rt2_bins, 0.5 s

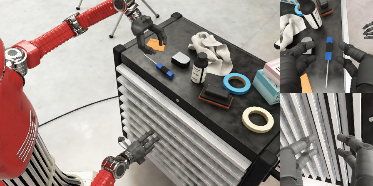R 607 50 822, 64 69 -33, 38 8 92, 45, tips 18 -30 147, 18 30 146, -18 30 146, -18 -30 146. L 636 340 1109, 58 -38 -72, -71 -67 -22, 48, tips 18 33 146, 18 -31 146, -18 -31 146, -18 31 146. Camera 568 -595 1877, -1 66 -75, 100 -1 -2

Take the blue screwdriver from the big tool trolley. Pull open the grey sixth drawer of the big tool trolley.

0 163 173 79 123 81 125 165 128 128 128 128 128 128 128 128 128 128 128 128 145 117 96 146 124 118 153 128 128 128 128 128 128 128 128 128 128 128 128
